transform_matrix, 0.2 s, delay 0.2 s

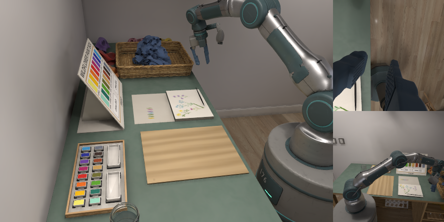R 212 -668 154, -31 2 -95, -92 23 30, 34. Base. Camera 654 554 671, -16 -82 -55, -98 17 4
matrix: -0.225 -0.925 -0.307 0.212 -0.973 0.230 0.021 -0.668 0.052 0.304 -0.951 0.154; gripper: 0.034
base: 0.000 0.000 0.000

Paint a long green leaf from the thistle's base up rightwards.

done
